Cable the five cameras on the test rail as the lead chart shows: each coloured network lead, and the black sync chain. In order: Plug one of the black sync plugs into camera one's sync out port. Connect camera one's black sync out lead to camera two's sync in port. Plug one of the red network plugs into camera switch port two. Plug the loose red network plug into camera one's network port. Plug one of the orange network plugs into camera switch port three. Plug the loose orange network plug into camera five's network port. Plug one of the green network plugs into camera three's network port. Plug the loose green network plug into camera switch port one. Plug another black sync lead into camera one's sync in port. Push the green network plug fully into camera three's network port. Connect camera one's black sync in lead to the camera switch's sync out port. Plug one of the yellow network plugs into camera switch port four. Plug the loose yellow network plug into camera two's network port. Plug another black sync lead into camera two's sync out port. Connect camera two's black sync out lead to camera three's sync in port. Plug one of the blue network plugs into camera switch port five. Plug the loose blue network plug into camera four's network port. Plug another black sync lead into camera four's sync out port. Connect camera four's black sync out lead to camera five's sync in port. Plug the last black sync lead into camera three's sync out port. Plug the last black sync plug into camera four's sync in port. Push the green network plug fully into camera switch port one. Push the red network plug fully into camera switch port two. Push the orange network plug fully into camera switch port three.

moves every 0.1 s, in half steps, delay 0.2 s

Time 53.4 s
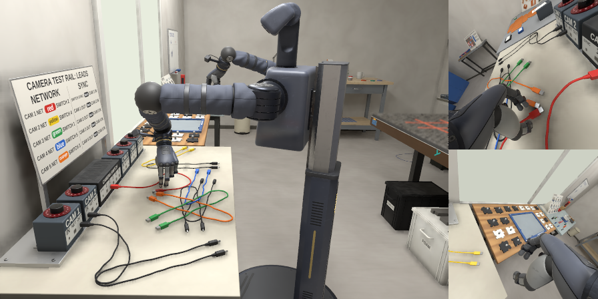C519 R487560671494600496447500585033t515522625i524571625m506571625r490540566l479539560e575535682 L446624535493600497465500594026t515474624i524434626m506432625r490460566l479461560e447539494

L519528506t501488497i499507498m500506498r500499498l500500498
L505528502t500498500i500502500m500501500r500499500l500501500
L500522500t501492498i499505499m500505499r500500498l500500499
L502514499t500505502i500497501m500499501r500500501l500500501
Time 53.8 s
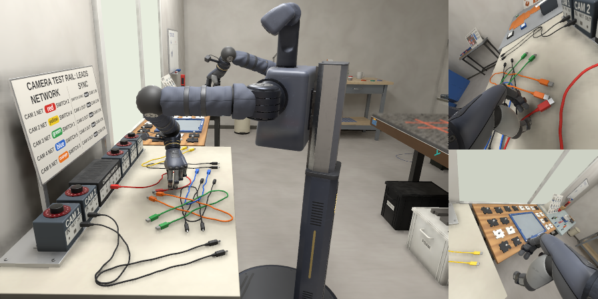C519 R487560671494600496447500585033t515522625i524571625m506571625r490540566l479539560e575535682 L452629537493600497465500593013t515466623i523439624m506437624r490460565l479461559e447542496

Lt500504501
L499502498i501496501m500497502
Lt499504501
Lt499503501m500497502
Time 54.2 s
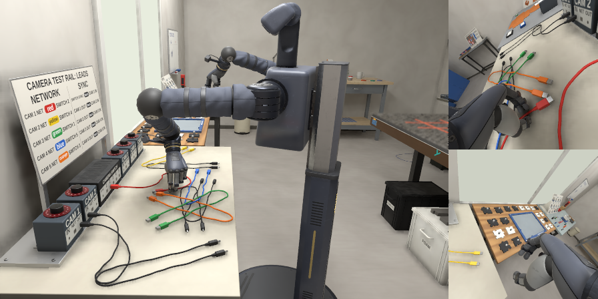C519 R487560671494600496447500585033t515522625i524571625m506571625r490540566l479539560e575535682 L452631537493600497465500593014t516467624i523438625m506439624r490460566l478461559e447544497

Lt499503501i500498500m501496502
Lt499497500i500504500m500502501
Lt500496500m500503501
Lt500495500i500505500m500504501
Lt500495500i500505500m500504500
Lt500496500i500505500m500504500
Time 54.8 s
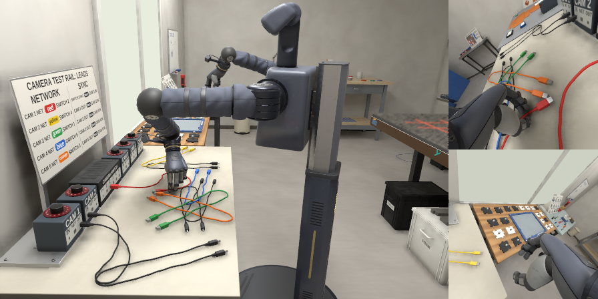C519 R487560671494600496447500585033t515522625i524571625m506571625r490540566l479539560e575535682 L452631537493600497465500593011t515466624i524440625m506441625r490459566l478461560e447544497

Lt500495500i500505500m500504501
Lt500495500i500506500m500504501
Lt500495500i500506500m500504501
Lt500492499i500507499m500505500
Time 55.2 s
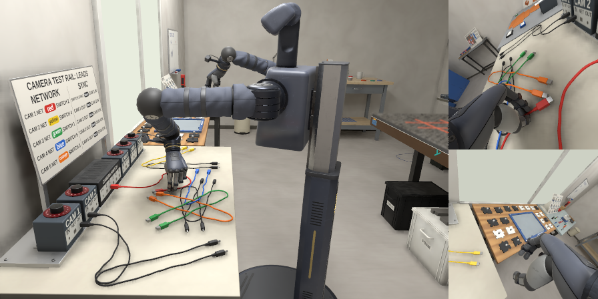C519 R487560671494600496447500585033t515522625i524571625m506571625r490540566l479539560e575535682 L452631537493600497465500594003t515463625i524445626m506445625r490459566l478461560e447544497

L498506501t500496499i499507498m500505500
Li499503499m500506500
Lt499492498i498504499m500502499
Lt501476491i496510496m499507495r500500498l501500499
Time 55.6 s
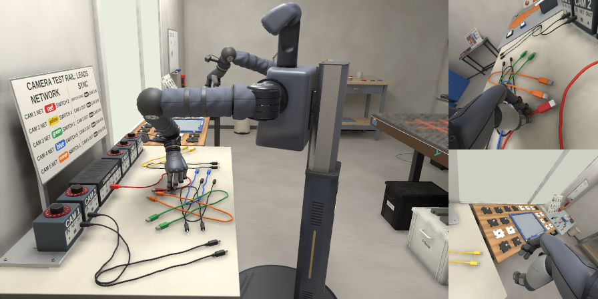C519 R487560671494600496447500585033t515522625i524571625m506571625r490540566l479539560e575535682 L452631537494600497465500594000t516464626i525449626m506448626r490459566l478461560e447543497

Lt503463483i494518492m498513491r500500497l501500497
L501506502t505456475i493521489m498518488
L512502505t505457476m498518489r500500497
L523500508r500500497l501500498
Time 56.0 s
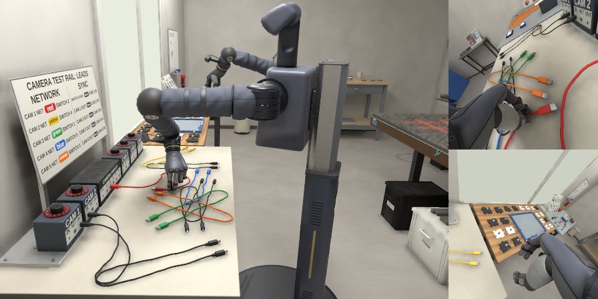C519 R487560671494600496447500585033t515522625i524571625m506571625r490540566l479539560e575535682 L452631537493600497465500594000t516462626i524450626m507449625r490460564l479461558e447544497

L528500510i493520490l501500498
L524500507r500500497l500500498
L514500504l500500498
Lr500499497l500500498
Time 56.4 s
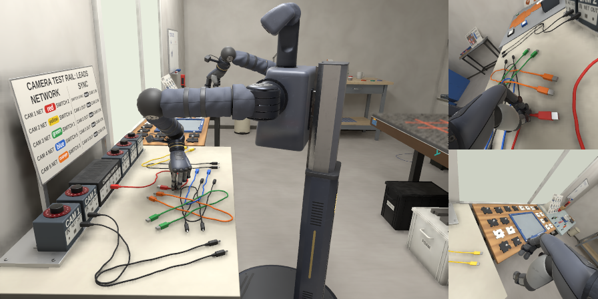C519 R487560671494600496447500585033t515522625i524571625m506571625r490540566l479539560e575535682 L457631539493600497465500593000t515461625i524451625m506449625r490460561l479461555e447544498

L500500500l500499498
Lr500499498l500499498
Lt505459477m498517489
Lt503471486i496510495m499508493r500500501l501500501
L500494500t501495496i500492500m500494498r500502503l501501505
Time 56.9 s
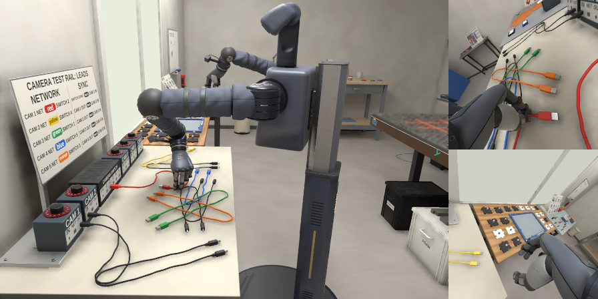C519 R487560671494600496447500585033t515522625i524571625m506571625r490540566l479539560e575535682 L458631539493600497465500593000t515461625i524451625m506450625r490459557l479460552e447544499

L498472501t500511499i501484500m500485500r500501507l500501505
L492454498t501514499i501483500m501484501r500501505
L471458488t500516501i500486499m501486502
L453474480500502500500t500507501i499495500m500495501r500500502l500500502
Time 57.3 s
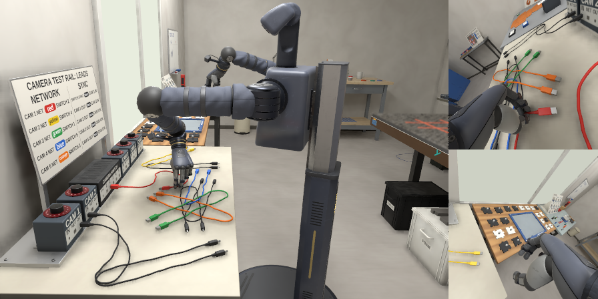C519 R487560671494600496447500585033t515522625i524571625m506571625r490540566l479539560e575535682 L457627539493600498465500593008t515463623i524441625m506440624r490460562l479461556e447543498

L457496483t500501500m500500501
L471512488t500499500i500502500m500502500r500500502
L488512495l501500501
Lr500499501
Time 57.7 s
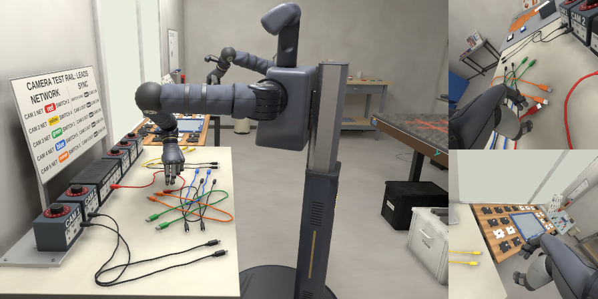C519 R487560671494600496447500585033t515522625i524571625m506571625r490540566l479539560e575535682 L449623536493600498465500594027t515474624i523432625m506432626r490460565l478461558e447539494

hold
hold
L506514486t500497500i500502500m500502500
L509526475t501494499m500503499r500500499
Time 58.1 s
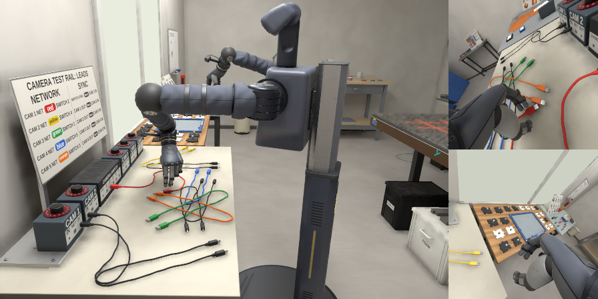C519 R487560671494600496447500585033t515522625i524571625m506571625r490540566l479539560e575535682 L448624535493600498465500594026t515474624i524433625m507433625r490460566l479461559e447540494

L506530478t500498500m500502500r499500500
L502528492t500494499i500502500m500504499
L500522500t501487496i499506498m499507497r500500497l500500498
L501512502t500498500i500501500m500501500r501500500l500501500
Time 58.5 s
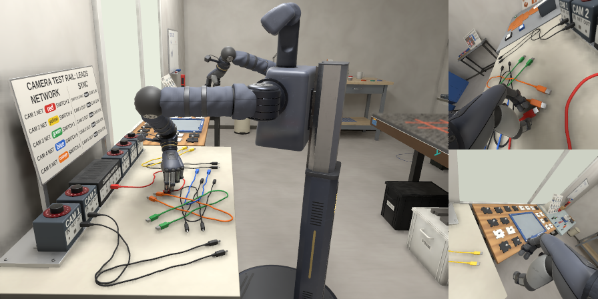C519 R487560671494600496447500585033t515522625i524571625m506571625r490540566l479539560e575535682 L450629532493600498465500594020t515470624i524435625m507435625r490460566l479461559e447542491

L500506500t500505501i500499500m500497501r500500501l500500501
Lt499508502i501497501m500496502
Lt499507502i500498501m500496502
Lm500495502
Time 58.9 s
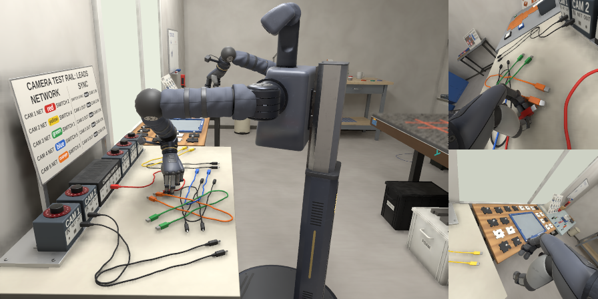C519 R487560671494600496447500585033t515522625i524571625m506571625r490540566l479539560e575535682 L450631532493600497465500594015t515468623i523436625m506438624r490460566l479461559e447543492

Lt500499501i500503500m500501502
Lt500495500i500505500m500503501
Li500505500
Lt500498499i500501500m501500500
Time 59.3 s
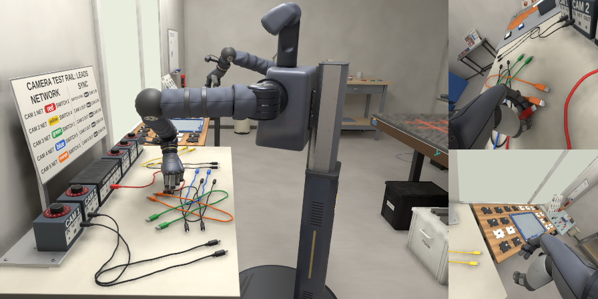C519 R487560671494600496447500585033t515522625i524571625m506571625r490540566l479539560e575535682 L450631532493600497465500594018t515470625i524436625m506437625r490460566l479461560e447543492

Lt501488496i499505498m500505498r500500498l500500498
Lt502479492i498509496m500509496r500500497
L500500500t503474489i498512495m499512495l501500497
L500482500t503473489i498513495m499513495r500500497
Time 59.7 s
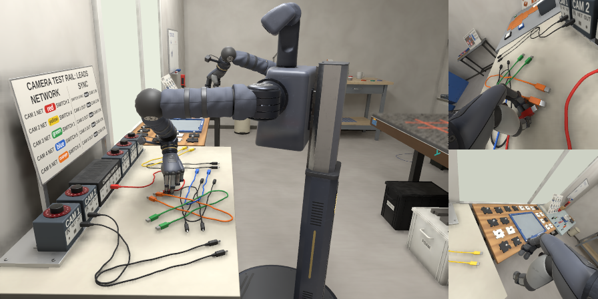C519 R487560671494600496447500585033t515522625i524571625m506571625r490540566l479539560e575535682 L450631532493600497465500594011t515465624i524440625m507439624r490460565l479461559e447543492

Re500500500 L499458498r500500497l501499497e500468491
L495428496500502500500
L489408492500506500500t503476490r500500497l500500498
L464404476500508500500t502478491i498511496m499511495l500500498
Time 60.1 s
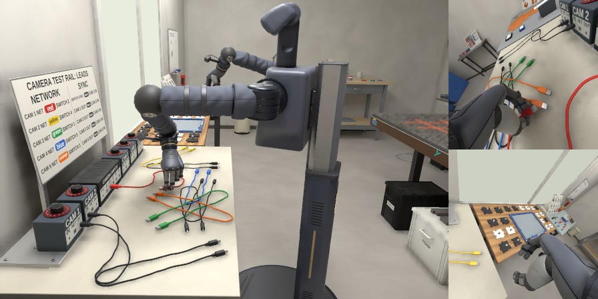C519 R487560671494600496447500585033t515522625i524571625m506571625r490540566l479539560e575535682 L449625532493600498466500594009t515464624i523440625m506440625r490460562l479460556e447540491

L440412455500510500500t502480492i499510496m499510495r500499497l500500498
L429426436500510500500t501482493i499509497m499509496r500499497l500499498
L432438421500512500500t501483493l500499498
L443456403500512500500m500508496r500499498
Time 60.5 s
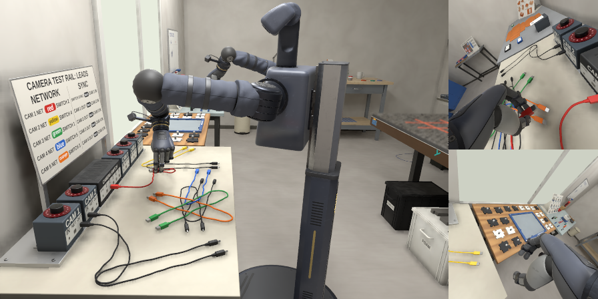C519 R487560671494600496447500585033t515522625i524571625m506571625r490540566l479539560e575535682 L440606525493600499472499596009t515464624i523440625m506440625r490459559l479460553e449529482

L456470392498512501500t501483494l500499499e536484410
L465482385498514501500t501482493r500499499l500499499e543492407
L472490381498514501500t502481493m499509496r500498499e549504405
L477498378498512501500e555516404
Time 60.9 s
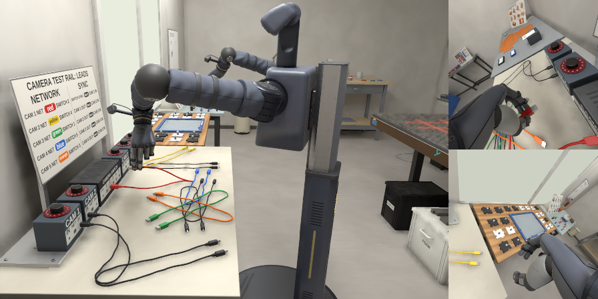C519 R487560671494600496447500585033t515522625i524571625m506571625r490540566l479539560e575535682 L429597504493600499480499598009t515464624i524440625m506440624r490458556l478459551e455524464

L482504378498512501500t502480493m499510496e562520408
L484510377498512501500i498510497e567524414
L489518379498512501500e569536422
L497536386498512501500e570556428
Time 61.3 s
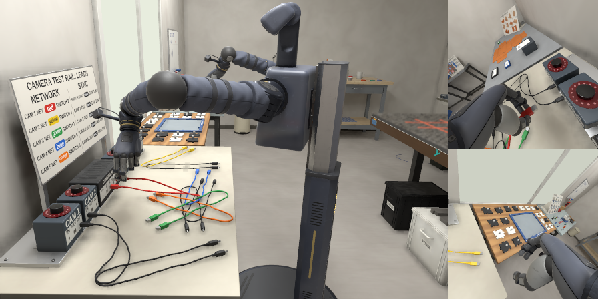C519 R487560671494600496447500585033t515522625i524571625m506571625r490540566l479539560e575535682 L424596478493600500490499599009t515464624i524440625m506440625r490457556l478458551e467526443

L503552396498512501500t501482493i499509497m500509496e567560439
L507566417498508501500t501483494m500508496
L504572441499506503500t501484494i499508497
L488562470t501485494
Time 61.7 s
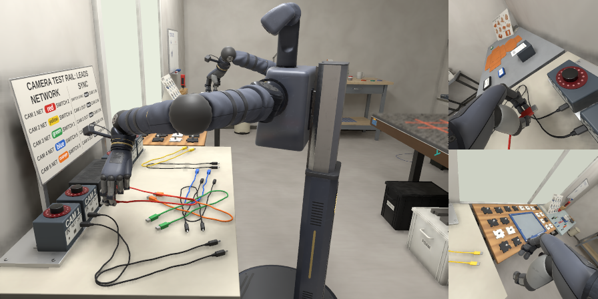C519 R487560671494600496447500585033t515522625i524571625m506571625r490540566l479539560e575535682 L424605454494600500499499600009t515464624i523440625m506440625r490457556l478458551e482537428

L474542489498502501500t501486495m500507497
L468522499t501485495i499507498
L473508501t501483493i499508497m500508496
L485500501t501482493
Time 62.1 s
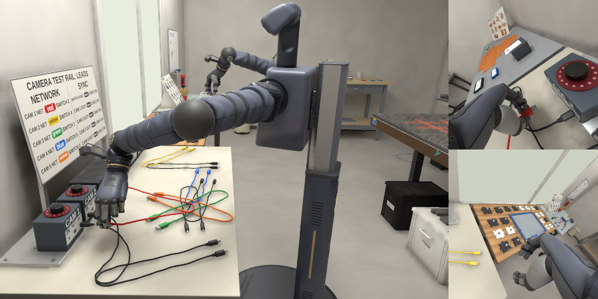C519 R487560671494600496447500585033t515522625i524571625m506571625r490540566l479539560e575535682 L421617448493600500501500600010t515465624i523440625m506440624r490457556l478458551e484540427

Lt501481493i499509497m499509496
Lm499510496
Lt502479492i499510496
Lm499511495
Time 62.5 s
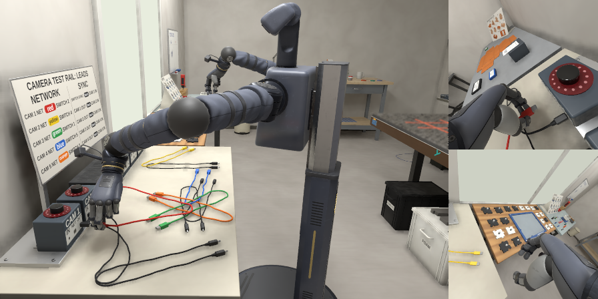C519 R487560671494600496447500585033t515522625i524571625m506571625r490540566l479539560e575535682 L418617448493600500501500600009t515464624i523440625m506440624r490457556l478458551e481539429

L496504500500502500500t502480493i498510497
L483514502497506504500i498509497
Re500498500 L471522502494508506500e479510516
L465520503t501481493m500509496e475512518
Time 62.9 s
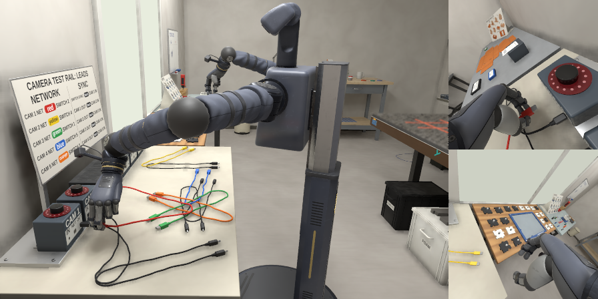C519 R487560671494600496447500585033t515522625i524571625m506571625r490540566l479539560e575535682 L417618448493600500502500600009t515464624i524440625m506440624r490457556l478458551e481539429

L465516503t501483494i499509497e474508519
L470508500i499508497e480502518
L479504500t501484494m499508496e484500513
L484500500i499507498e487502509
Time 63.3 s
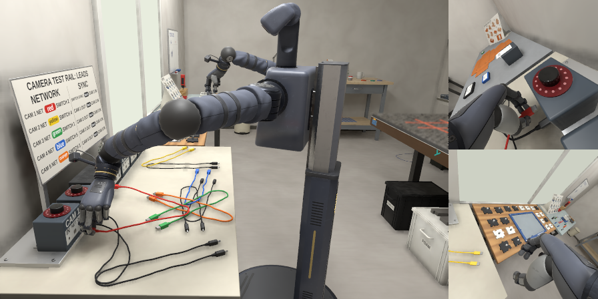C519 R487560671494600496447500585033t515522625i524571625m506571625r490540566l479539560e575535682 L410622449491600498505503600009t515464624i524440625m507440625r490457556l478458551e476541433

L485500501t501485495e491500509
L487500500t501484495e492500507
L488500499e492502507
L491498500
